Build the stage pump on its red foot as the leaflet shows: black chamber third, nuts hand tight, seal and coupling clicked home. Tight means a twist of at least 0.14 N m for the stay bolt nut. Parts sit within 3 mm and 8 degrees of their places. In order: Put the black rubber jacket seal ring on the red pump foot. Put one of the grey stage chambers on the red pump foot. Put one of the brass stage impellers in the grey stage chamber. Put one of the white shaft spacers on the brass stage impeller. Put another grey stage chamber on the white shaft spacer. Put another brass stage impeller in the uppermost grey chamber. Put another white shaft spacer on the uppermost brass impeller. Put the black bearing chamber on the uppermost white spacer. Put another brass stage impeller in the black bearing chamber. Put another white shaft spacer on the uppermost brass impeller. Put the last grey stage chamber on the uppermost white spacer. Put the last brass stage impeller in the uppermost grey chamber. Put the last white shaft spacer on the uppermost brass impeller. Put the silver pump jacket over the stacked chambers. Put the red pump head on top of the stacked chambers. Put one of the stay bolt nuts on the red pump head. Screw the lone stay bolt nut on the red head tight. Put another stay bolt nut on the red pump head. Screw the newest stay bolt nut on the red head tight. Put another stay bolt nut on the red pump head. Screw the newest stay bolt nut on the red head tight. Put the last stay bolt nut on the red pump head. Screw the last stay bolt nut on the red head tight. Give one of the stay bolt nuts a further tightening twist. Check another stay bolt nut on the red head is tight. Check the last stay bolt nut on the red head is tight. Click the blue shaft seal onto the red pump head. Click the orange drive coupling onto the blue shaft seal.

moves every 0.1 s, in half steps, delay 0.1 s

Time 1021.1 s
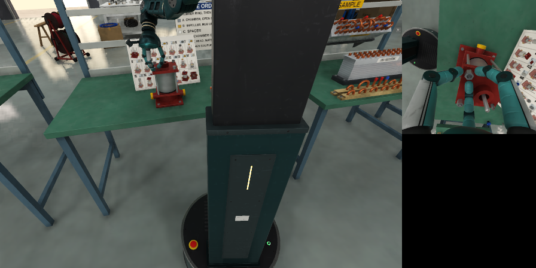C537 R442580500499600503509497600028t500478652i519511653m481511653e485509465

R498504502
hold
hold
hold
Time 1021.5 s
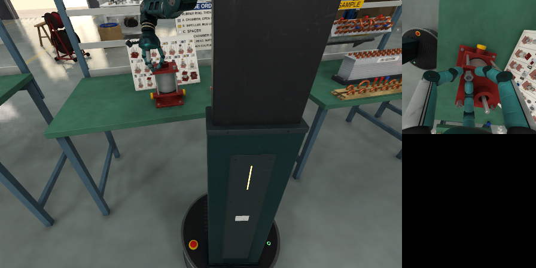C537 R441580500499600503509497600028t500478652i519511653m481511653e485508466

hold
Rt500505500i495497500m505497500
hold
R502500498t500505500i495497500m505497500
Rt500505500i495497500m505497500
R500500500t500505500i495497500m505497500
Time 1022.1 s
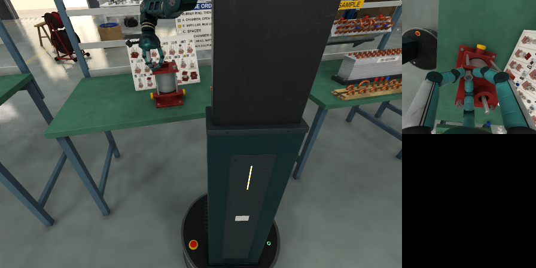C537 R442580500499600503509497600018t500483652i515509653m485509653e485508466

Rt500503500i497498500m501500500
Rt500504497i494497496m506496496
Rt500508496i489494493m512493493
Rt500509495i488493492m514492492
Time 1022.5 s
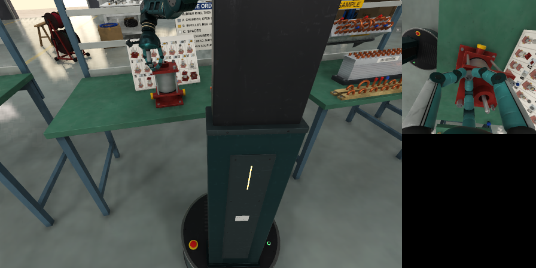C537 R442580500499600503509497600014t500485653i513507653m486508653e485508466

Rt500507497i491495495m511494494
Ri491495495
R500498500500502500500
R500498500500514500500
R500498500500534500500
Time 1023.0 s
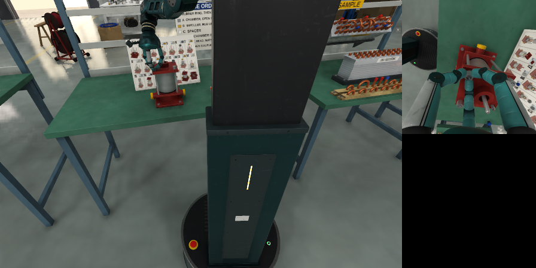C537 R442580500499600503510497599012t500485652i512507652m487507653e485508466

R500498500502562500500
R500500500502590500500
R500500500502608502500t500508496i490494494m511493494
R500498500500614502500t500509495i488493493m513492492
